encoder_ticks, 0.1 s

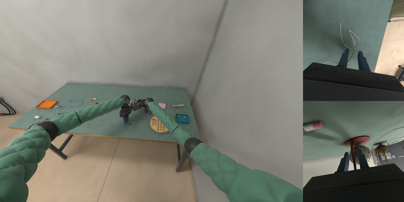R joints 39 6 -41 67 61 -43 -37, 958 138 55, 44 74 -52, -85 53 3, 27. L joints 57 35 -77 84 76 -96 116, 763 197 30, -33 4 -94, -88 35 33, 27. Torso joints 840. Camera 152 -1 788, 76 -4 -65, -4 -100 0
2489,2121,1584,2807,2746,1564,1624,27,2702,2449,1176,3002,2918,956,3368,27,840

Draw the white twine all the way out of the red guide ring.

2490,2121,1584,2806,2746,1563,1624,32,2702,2449,1176,3004,2918,956,3369,35,840
